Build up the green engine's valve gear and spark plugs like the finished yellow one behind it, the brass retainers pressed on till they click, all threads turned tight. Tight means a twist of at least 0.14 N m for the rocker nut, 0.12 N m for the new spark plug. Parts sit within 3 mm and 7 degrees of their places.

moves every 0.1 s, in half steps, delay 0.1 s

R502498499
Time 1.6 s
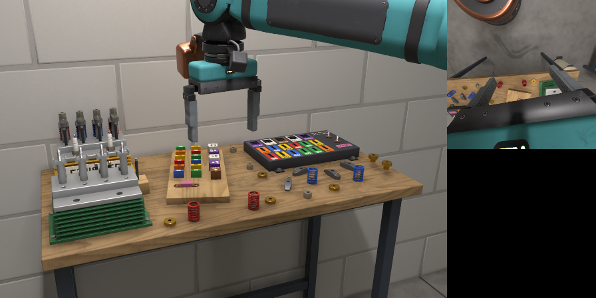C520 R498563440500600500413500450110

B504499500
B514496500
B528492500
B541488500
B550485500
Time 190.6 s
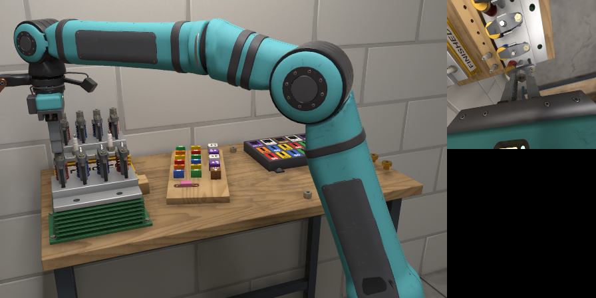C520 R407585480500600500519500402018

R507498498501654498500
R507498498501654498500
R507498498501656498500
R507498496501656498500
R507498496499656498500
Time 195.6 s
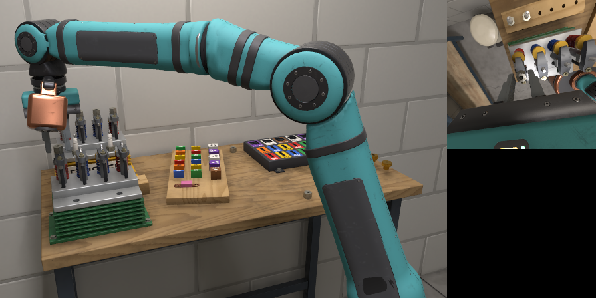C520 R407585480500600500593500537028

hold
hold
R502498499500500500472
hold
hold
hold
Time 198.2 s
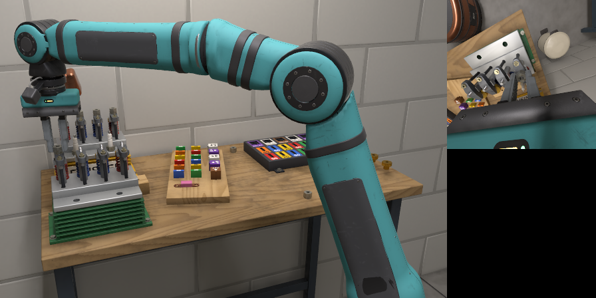C520 R407585481500600500400500503018

R505498497498656499500
R505498497498656499500
R505498497498656499500
R505498497498654499500
R503498497498654499500
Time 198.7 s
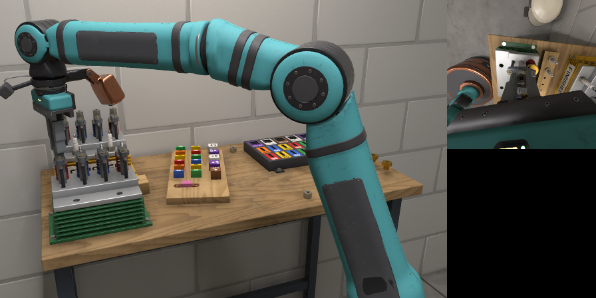C520 R407585480500600500443500582018

R503498497498642499500
R503496497498600499500
R503496497498556499510
hold
hold
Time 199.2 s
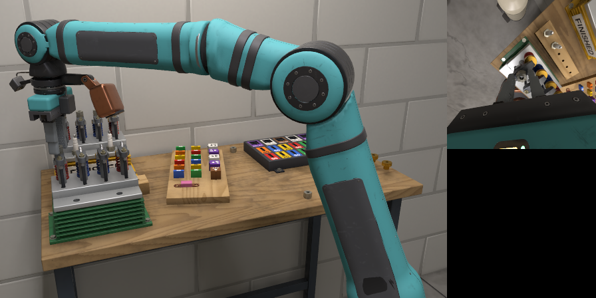C520 R407585480500600500513500599028

hold
R504498501500488500500
R504498499500446500500
R504498499500402500500
R502496499500368500500
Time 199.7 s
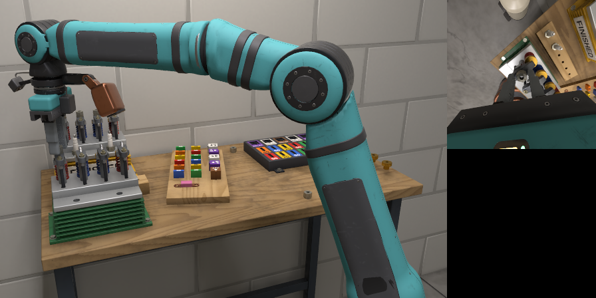C520 R407586480500600499500501600028

R502496499500354500500
R502496499499348502500
R502496499499346502500
R502496499499346502500
R502498501499346502500
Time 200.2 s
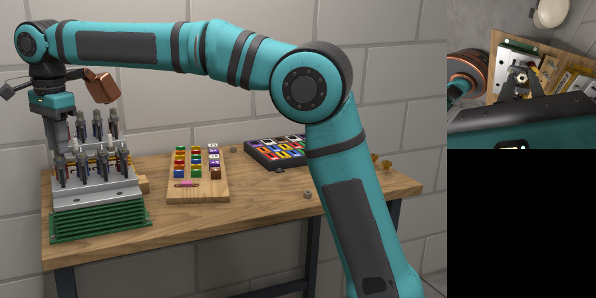C520 R407585480501600499412501547028

R502498501499346502500
R504498499499346502500
R504496499501346502500
R504496499501346502500
R502496499499346502500
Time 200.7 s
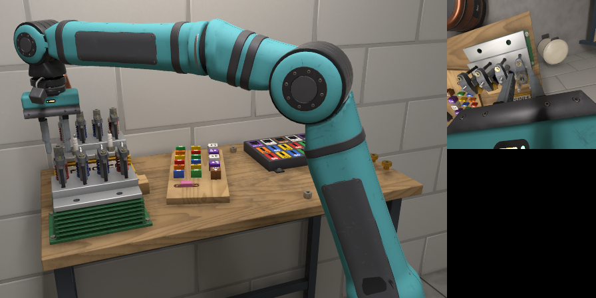C520 R407586480501600500410501457028

R502496499499346502500
R502498499499346502500
R502496499499346502500
R502496501500346500500
R502496501500346500500
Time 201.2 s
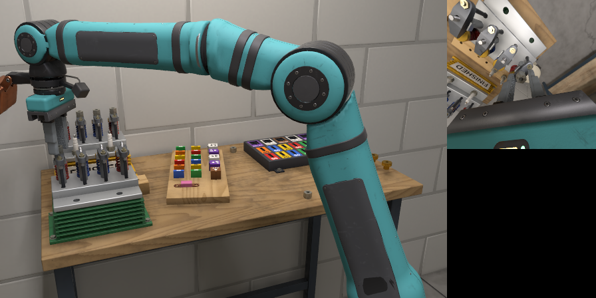C520 R407585480500600501491501400028

R502498501498346499500
R502498499498346499500
R502496499498346499500
R502496499498346501500
R502496499498346501500
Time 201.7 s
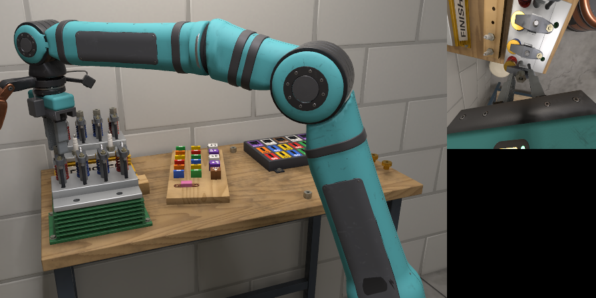C520 R407586480500600500582500442028

R504496499499346502500
R502498501500354500500
R502498501500392500500
R502498501
hold
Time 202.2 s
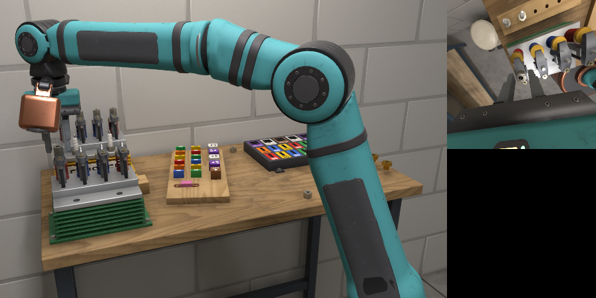C520 R407586480499600500595501530028

hold
hold
hold
R502496499500500500472
hold
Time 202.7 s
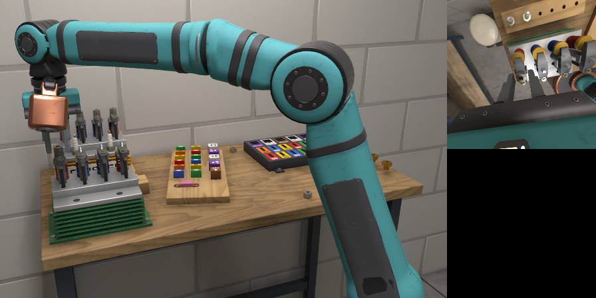C520 R407586480500600500593500537024

hold
hold
R504496499500508500500
R504496499500546500500
R504496499500590500500
R504496499500626500500
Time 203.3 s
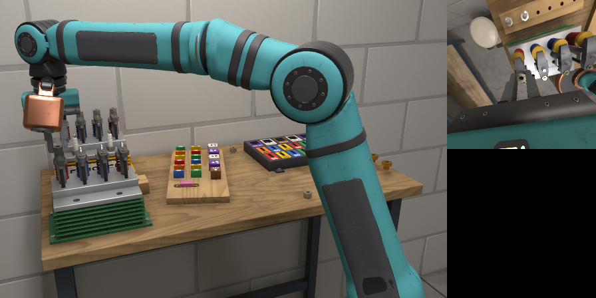C520 R407586480500600500597500526018

R504496499500644500500
R504496499501652498500
R504496499501654498500
R504496499501656498500
R504496499501656498500
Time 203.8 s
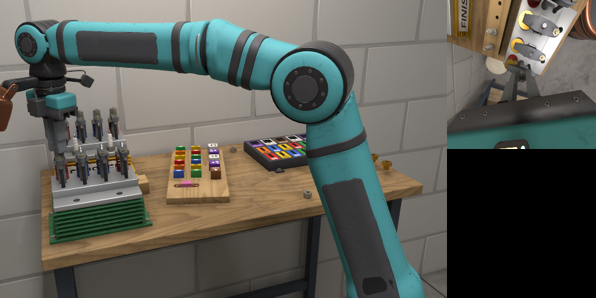C520 R407586480499600500570500428018

R504496499501656498500
R507496498501656498500
R507496498501656498500
R507496498501654498500
R507496498501654498500
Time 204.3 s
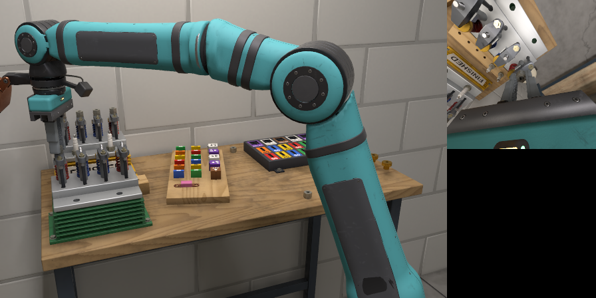C520 R407586480499600500483500401018

R507496498501656498500
R507496498501656498500
R505496497499656498500
R505496497499656498500
R505496497499656498500
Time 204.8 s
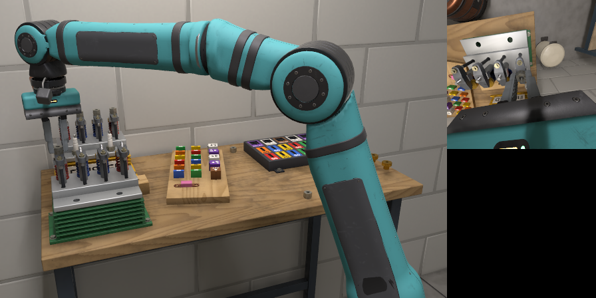C520 R407586481499600500407500464018

R505496497499656498500
R505496497499654498500
R505496497498654499500
R505496497498654499500
R505496497498656499500
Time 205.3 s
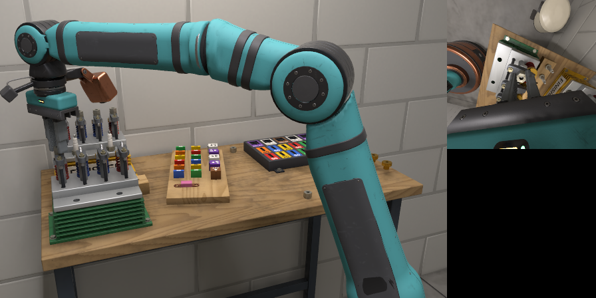C520 R407586481500600501422500562018

R503496497498656499500
R503496497498654499500
R503496497498618499500
R503496497498572499510
hold
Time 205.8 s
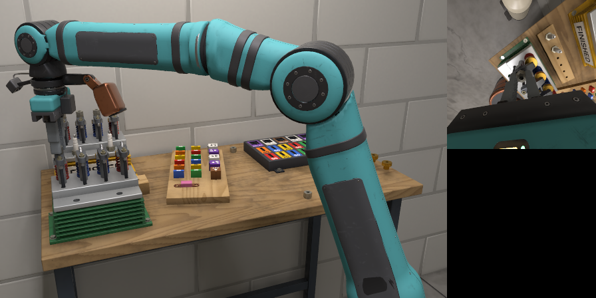C520 R407586480500600500505500600020

R502496499500510500500
R502498501500466500500
R502498499500418500500
R504498499500378500500
R504498499500358500500
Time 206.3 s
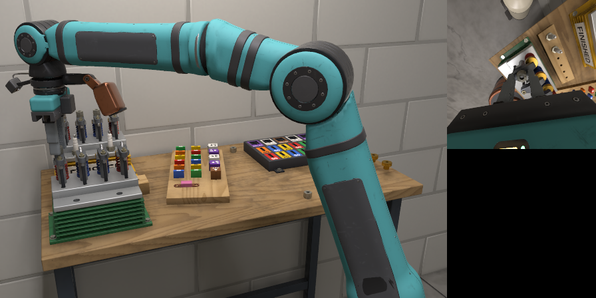C520 R407586480500600500490500600028

R504496499499350502500
R502496499499346502500
R502496499499344502500
R502496499500344500500
R502496499500344500500
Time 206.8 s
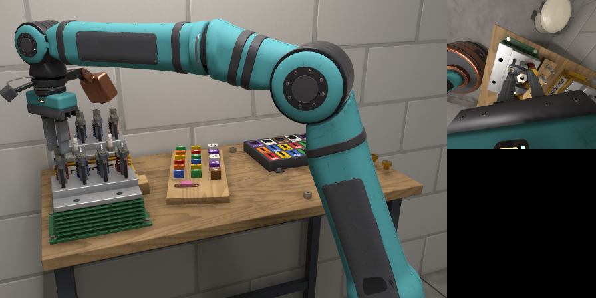C520 R407586480500600500410500544028

R502496499500344500500
R502498501499344502500
R504498501499346502500
R504498501499346502500
R504496499499346502500
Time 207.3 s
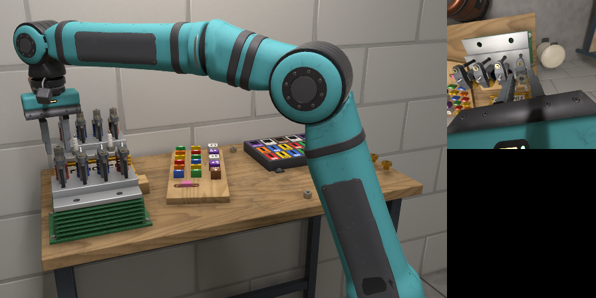C520 R407586480501600500417501445028

R502496499499344502500
R502496499499344502500
R502496499499344502500
R502496499499344502500
R502496499498346499500
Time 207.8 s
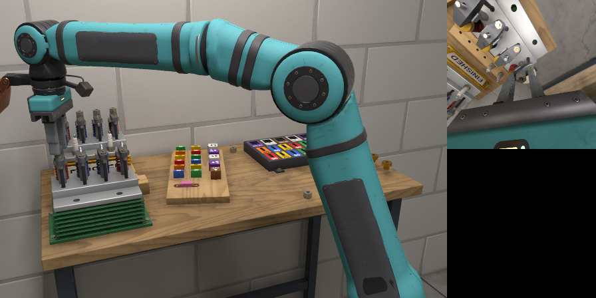C520 R407586480500600501507501400028

R502498501498348499500
R502498501500382500500
R502498501500428500500
hold
hold
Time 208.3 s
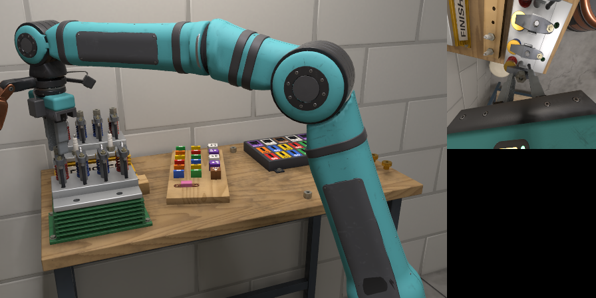C520 R407586480500600501577501436028

hold
hold
R504496499500500500472
hold
hold
hold
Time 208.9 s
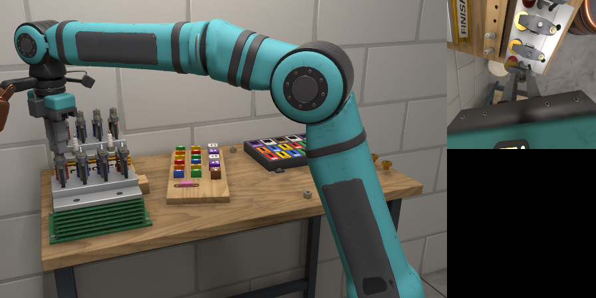C520 R407586481500600501578500438018

R503496497500502500500
R503496497500536500500
R503496497500578500500
R505496497500614500500
R505496497500634500500
R505496497500642500500
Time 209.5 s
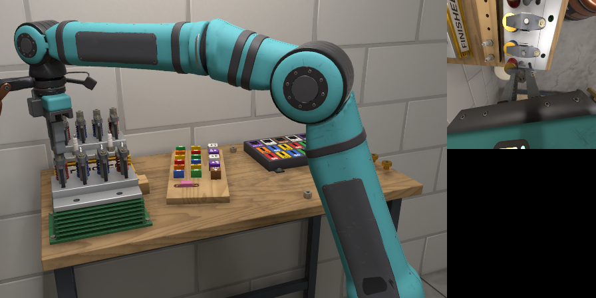C520 R407586480500600500548500412018

R505496497500646500500
R503496497500646500500
R503496497500648500500
R505496497500648500500
R504496499500648500500
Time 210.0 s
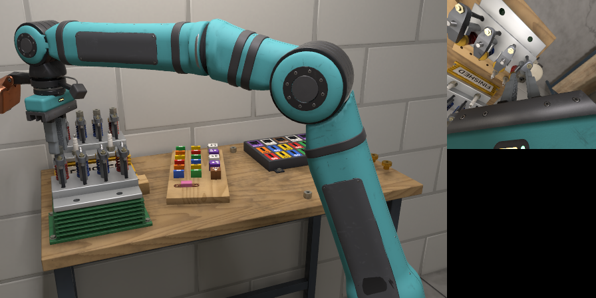C520 R407586480500600500455500411018

R504496499500646500500
R504496499501646498500
R504496499501646498500
R504496499501648498500
R504496499501648498500
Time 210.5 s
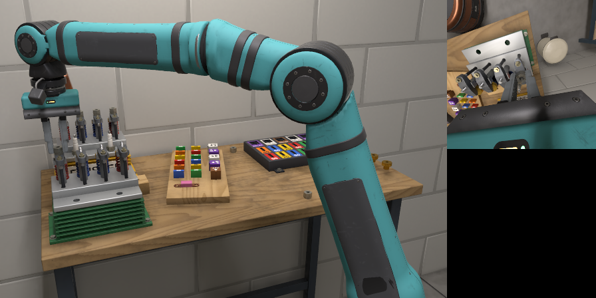C520 R407586480500600500402500478018

R505496497501644498500
R505496497501620498500
R505496497501586498500
R505496497501558498500
R504496499501542498500
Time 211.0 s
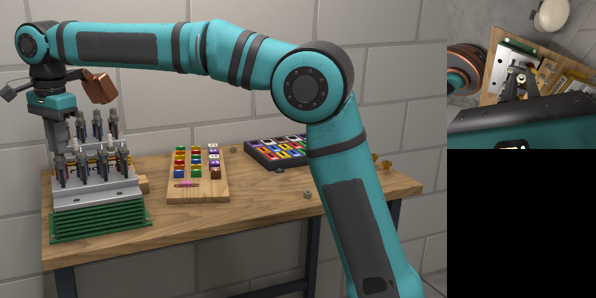C520 R407586480499600500420500560018

R506496500501536498500
R506496500501534498500
R507496498501532498500
R505496497501532498500
R505496497501532498500
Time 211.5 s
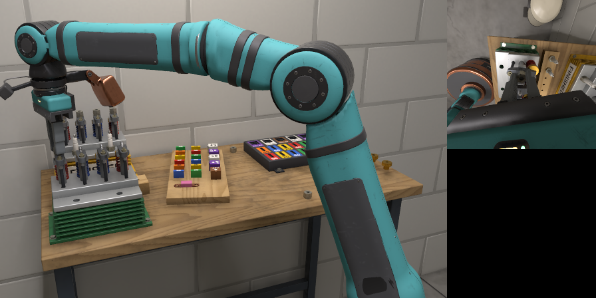C520 R407586480500600500438500579018

R505496497499532498500
R507496498499534498500
R507496498501534498500
R507496498499534498500
R507496498499532498500
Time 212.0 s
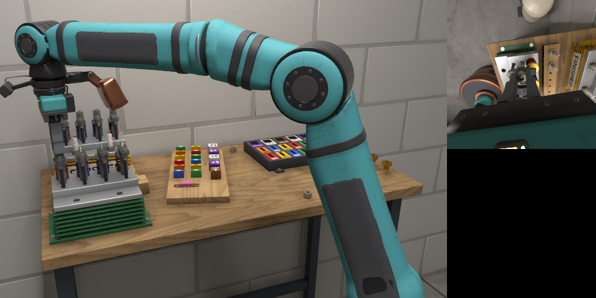C520 R407586480500600500459500591018

R505496497499528498500
R502496499500498500500
hold
hold
hold
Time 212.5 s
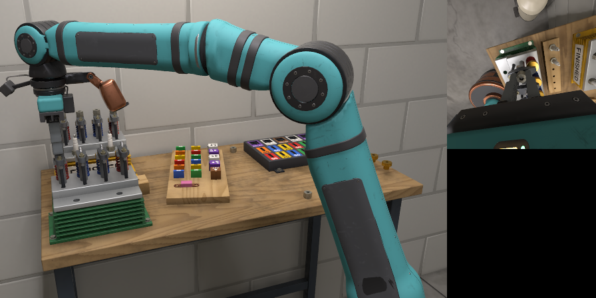C520 R407586480500600500467500594018

hold
R502496499500498500510
hold
hold
hold
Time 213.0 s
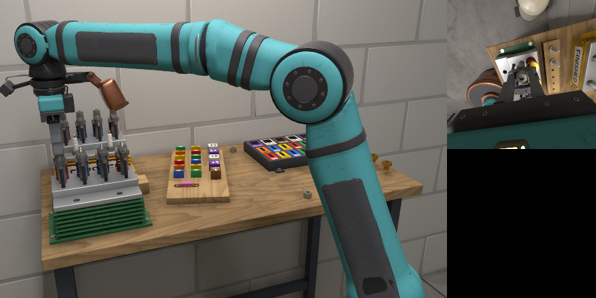C520 R407586480500600500464500593028

hold
hold
R504478499
R506456500500498500508
R516436503499494502500
R532428505499484502500
